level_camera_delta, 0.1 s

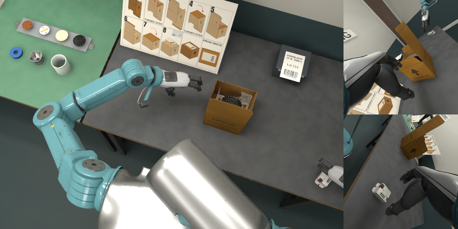R 551 1199 185, 23 94 25, -73 0 69, 90, tips 15 -6 124, 21 100 125, 4 100 125. L 43 1107 461, 30 95 5, -94 31 -14, 78, tips 15 0 124, 21 -93 125, 4 -93 125. Base. Camera 2102, 0 95 32, 100 0 0

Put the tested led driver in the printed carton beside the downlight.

R498526499500500500485t500511500i500490500m500490500 L500500500t500500500i500500500m500500500 B500500500
